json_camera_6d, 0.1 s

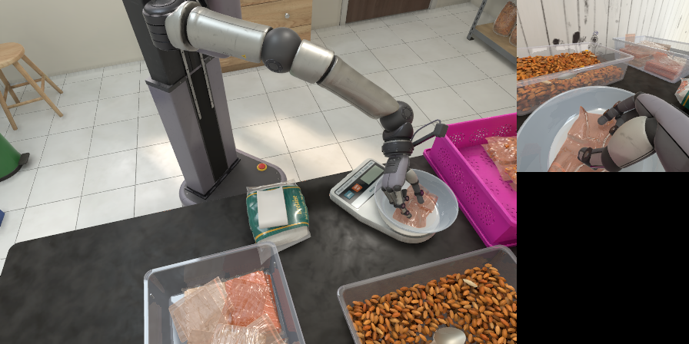R 338 75 708, 54 82 18, -72 56 -41, 24, tips 13 14 105, 13 64 105, 5 37 63, -9 34 55. Camera 1418, -7 -64 -76
{"arm": {"position": [0.338, 0.075, 0.708], "rotation": [0.437, -0.087, -0.895, -0.721, 0.562, -0.406], "gripper": 0.024, "thumb": [0.013, 0.014, 0.105], "index": [0.013, 0.064, 0.105], "middle": [0.005, 0.037, 0.063], "ring": [-0.009, 0.034, 0.055]}}

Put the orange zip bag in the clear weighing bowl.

{"arm": {"position": [0.337, 0.070, 0.704], "rotation": [0.437, -0.087, -0.895, -0.721, 0.562, -0.406], "gripper": 0.024, "thumb": [0.013, 0.015, 0.105], "index": [0.013, 0.064, 0.105], "middle": [0.005, 0.037, 0.062], "ring": [-0.009, 0.034, 0.055]}}
